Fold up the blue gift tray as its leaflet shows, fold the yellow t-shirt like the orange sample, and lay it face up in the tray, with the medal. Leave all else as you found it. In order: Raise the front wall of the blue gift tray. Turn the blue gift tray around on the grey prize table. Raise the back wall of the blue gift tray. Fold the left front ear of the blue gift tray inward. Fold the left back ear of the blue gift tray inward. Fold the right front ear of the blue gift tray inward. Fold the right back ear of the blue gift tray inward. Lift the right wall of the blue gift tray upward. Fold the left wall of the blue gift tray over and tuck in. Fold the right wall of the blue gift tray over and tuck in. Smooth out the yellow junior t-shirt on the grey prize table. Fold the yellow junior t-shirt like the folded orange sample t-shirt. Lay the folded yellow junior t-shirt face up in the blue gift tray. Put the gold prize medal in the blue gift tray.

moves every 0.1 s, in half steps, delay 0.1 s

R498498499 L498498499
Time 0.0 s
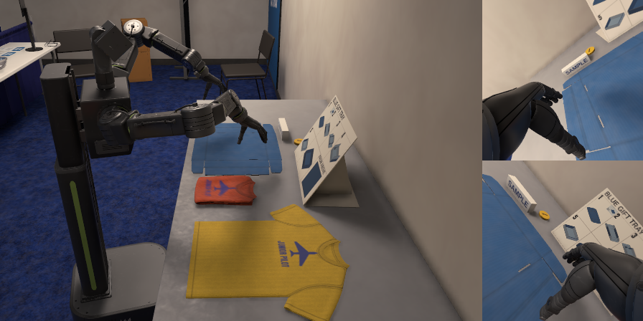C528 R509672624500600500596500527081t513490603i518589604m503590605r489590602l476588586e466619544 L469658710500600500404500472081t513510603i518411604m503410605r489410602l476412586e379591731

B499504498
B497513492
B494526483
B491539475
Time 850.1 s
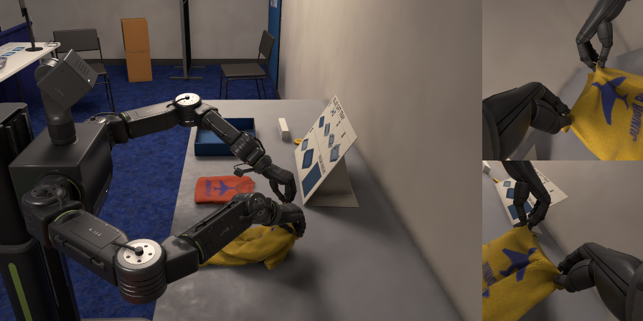C528 R534670476528594518580466550000t514535604i519549607m504546606r489538602l477540591e451638402 L533670510529594483418534547000t512468604i519457606m502459606r489462602l477460592e454627587

R528530500501504498500 L528530500498496499500
R528530500500504500500 L528530500498496499500
R528532500500506500500 L527530502e512514473
R527530502 L528530500500494500500
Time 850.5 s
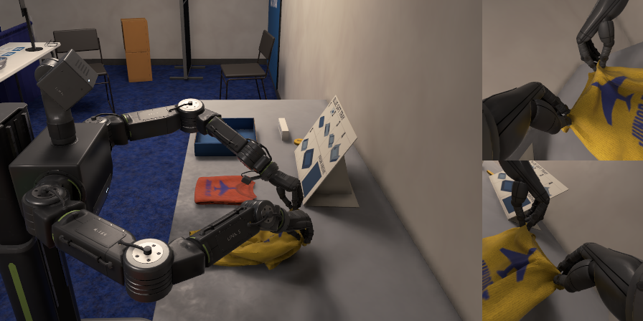C528 R540677477529594517581466548000t514535604i519549607m504546606r489538602l477540591e454641407 L540676510530594483417534544000t512468604i519457606m502459606r489462602l477460592e456631582

R528530500 L529530503
R528530500500504500500 L528530500500494500500
R528530500498506499500e516508531 L528532500
R530530501 L528530500501496498500
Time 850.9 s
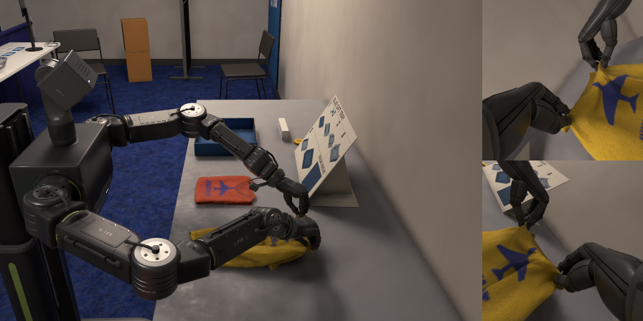C528 R545682477529594517582466546000t514535604i519549607m504546606r489538602l477540591e455643410 L544681510530594484416534542000t512468604i519457606m502459606r489462602l477460592e458633578

R530530501500504500500 L528530500501496498500
R527532502499504502500 L527530502502496501500
R527530502499504502500 L528530500502496501500
R528530500497504503500 L528530500500496503500
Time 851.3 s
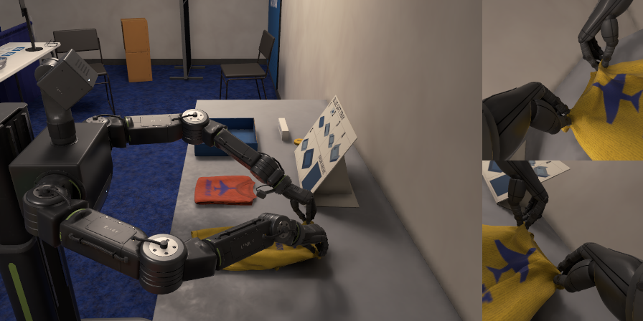C528 R551688477529594516584467544000t514535604i519549607m504546606r489538602l477540591e458646417 L550688510530594485415533540000t512468604i519457606m502459606r489462602l477460592e460637571

R528530500497504503500 L528530500502496501500
R527528502499504502500 L526530500502496501500
R517518501 L517520501
hold
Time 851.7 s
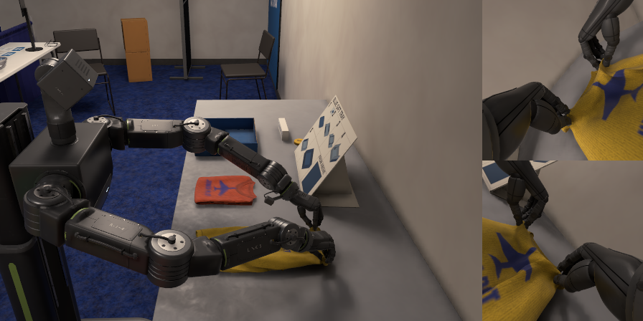C528 R556693477527595514585469543000t514535604i519549607m504546606r489538602l477540591e460647423 L555693510528595486414532539000t512468604i519457606m502459606r489462602l477460592e461641565

hold
hold
hold
R497500500
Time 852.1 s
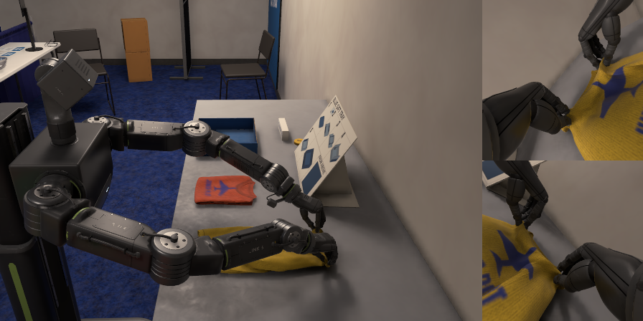C528 R557694477528595514585469542000t514535604i519549607m504546606r489538602l477540591e461648424 L557694510529595487413531539000t512468604i519457606m502458606r489462602l477460592e461642563

hold
L494498501
hold
hold
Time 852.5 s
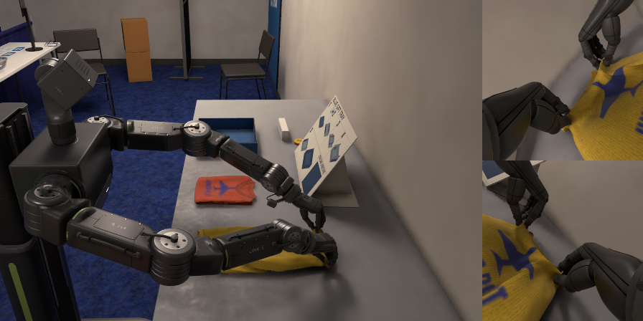C528 R557694477528595514585469542000t514535604i519549607m504546606r489538602l477540591e461648424 L557694510529595487413532539000t512468604i519457606m502458606r489462602l477460592e461642563

hold
R499500502t503531482i497477490m500489494r500502501l499502501 L496500502502498501500t505467481i496521489m502509494r500497500l499498500
R502500501t500511494i498493496m500502497r499511501l497511502 L497502503t503486493i498504497m501495498r499491501l497489502
R504502501499502502500t499485501i499512499m500514500r498524501l498525501 L500502503502498504500t501511500i500482501m500480500r500475501l498475501
R504502501497502503500t499476501i499518499m500517500r500528501l501526499 L503504503502500504500t501522501i500477500m501479500r500477500l500475500
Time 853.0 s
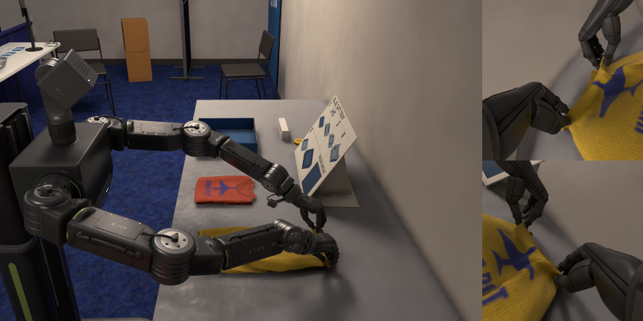C528 R558695477528595514585469542005t513533603i518551606m503551605r488549603l474551593e461648425 L557695511528595488413530538003t512467603i518452606m502451605r488451603l474449594e461642562

R506502502496500505500t499473501i500519499m500516500r501518499l503514499 L506502502503500505500t501526501i499478498m502484499
R509500502498500506500t499485500i500511499m500510499r502508498l502508499 L506502502503500505500t500515500i499488498m502490499r501491499l502492498
R509498502498500506500t500496499i500503499 L506500499t500505500i499497499m501495500
R509496502498500506500t500501500 L506498499502500504500
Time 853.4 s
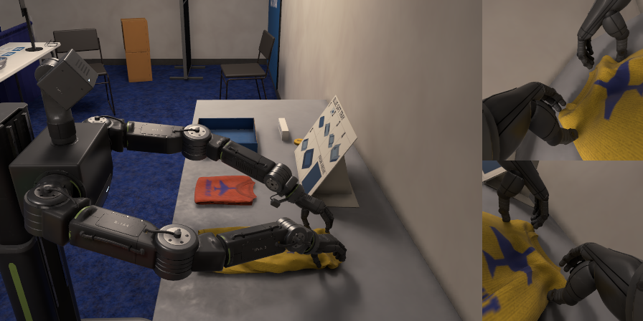C528 R559695477525596512586472542046t512510605i518569605m503567605r490567602l477568592e462648428 L558695511525596489412527539044t513490604i518431605m504434605r489434603l476432592e461643558

R507492501i500499500 L506492499t500499500
R504488501 L504488501t500499500
R502480501 L502482501
R499474502 L499474502
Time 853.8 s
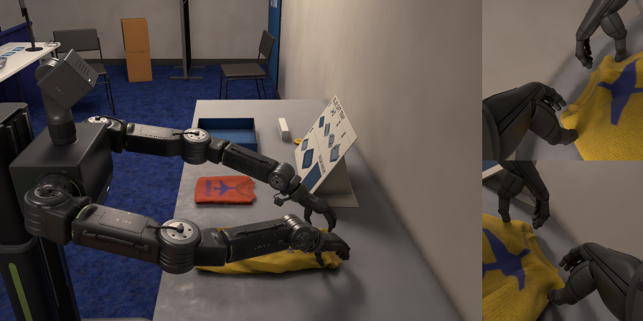C528 R561694477523597512587475543044t513511605i518568605m503568605r490568602l477569592e463648433 L560694511523597490411525539044t513489604i517432605m504432605r490432602l477431592e461645553

R494462501 L494460501
R486450498 L489450501500500500500
R464440491497494503500 L479444503502508504500
R437438482494486508500e486460429 L471444504504518508500
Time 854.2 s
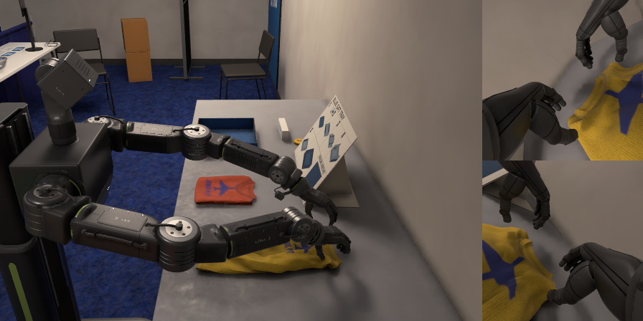C528 R561688477523597511587475543044t513511605i518568605m503568605r490568602l477569592e463645431 L560688511523597490411525539044t513489604i517432605m504432605r490432602l477431592e462642555

R420436475493480512500 L466444503507526511500e499470520
R414438472493478515500 L463444503507528511500
R411440473494478513500 L463444503507528511500
R407448475494476513500 L463446503507528511500
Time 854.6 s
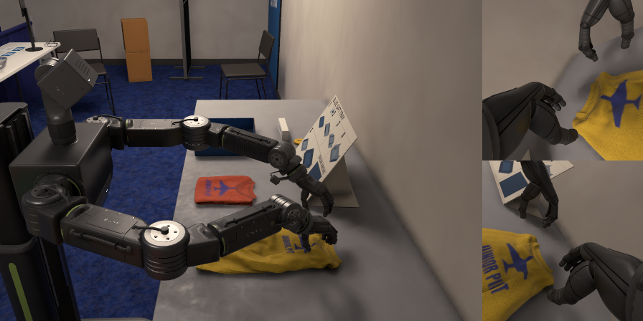C528 R548677473516598509583482553044t512511605i518568605m503568605r490568602l477569592e459638417 L555679511516598491417519552044t513489604i517432605m504432605r490432602l477431592e462636560

R401458478494476511500 L463454501505528509500
R397468480492474509500 L460462498506530508500
R394474480494474508500 L457470495505530507500
R393476481494474508500 L455474494506530505500
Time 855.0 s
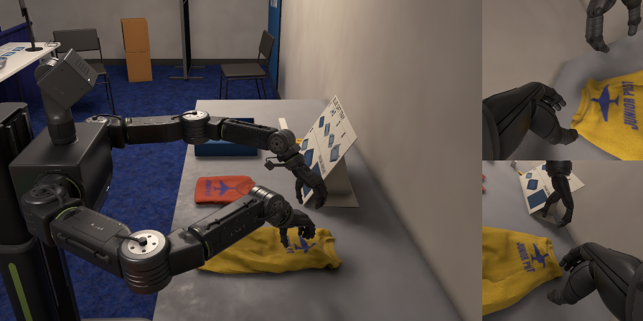C528 R529670468510599506574489566044t512511605i518568605m503568605r490568602l477569592e450634402 L548670511509599493428512568044t513489604i517432605m504432605r490432602l477431592e461632564

R393478481496474507500e454490446 L455476494506530505500
R392478483494474508500 L457476493506530505500
R393478481494474508500 L457476493506528505500
R392478483494474508500 L457476493506528505500
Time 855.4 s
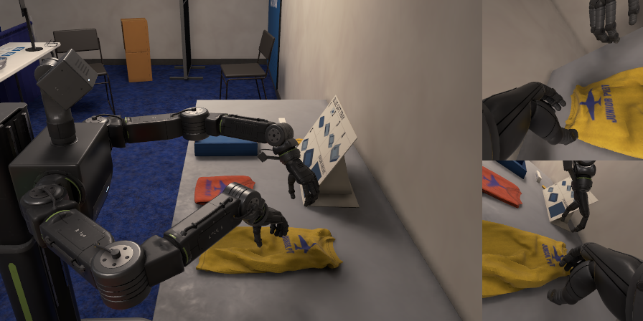C528 R511666464506600504564493577044t512511605i518568605m503568605r490568602l477569592e442632392 L541667510505600495441507580044t513489604i517432605m504432605r490432602l477431592e461630566

R393480481495474509500 L457476493506530505500
R393478481496474507500 L457478493505530507500
R395478483495474506500 L457476493505530507500
R399480484495476506500e453488469 L458478494506528505500e499484494
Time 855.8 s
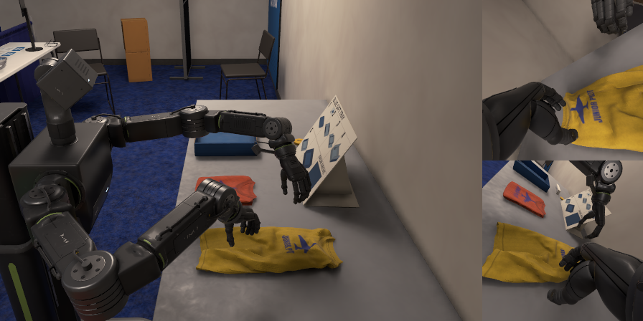C528 R495663461503600502553497585044t512511605i518568605m503568605r490568602l477569592e435632386 L534663508502600498454503589044t513489604i517432605m504432605r490432602l477431592e460629567

R428486490495484506500e468492479 L470484496505520504500
Re486496491 L483492499
R487496500
hold
